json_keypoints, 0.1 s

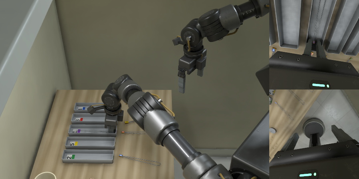R 444 -109 292, 0 0 -100, 0 -100 0, 110. L 706 69 19, 14 2 -99, 58 -82 7, 15. Camera -138 865 1201, 51 -57 -64, -77 -64 -4
{"right": {"points": [444.0, -109.1, 411.9, 444.0, -44.1, 291.9, 444.0, -174.1, 291.9]}, "left": {"points": [689.4, 67.3, 137.5, 716.0, 55.1, 19.8, 696.2, 83.3, 17.5]}}

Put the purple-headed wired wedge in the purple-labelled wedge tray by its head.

{"right": {"points": [443.7, -109.1, 412.1, 443.7, -44.1, 292.1, 443.7, -174.1, 292.0]}, "left": {"points": [689.5, 67.2, 144.2, 716.2, 55.0, 26.6, 696.3, 83.2, 24.3]}}
